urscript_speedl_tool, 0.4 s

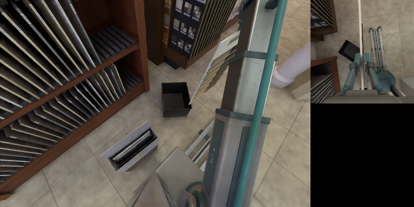R 379 303 532, 36 89 28, 61 0 -79, 10. Base. Camera 1421, 0 88 48, 100 0 0

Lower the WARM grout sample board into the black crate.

speedl(in_tool([0.000, 0.000, 0.000, 0.00, 0.00, 0.00]), a=5)
rq_move(255)
set_base([0.086, 0.000, 0.000])
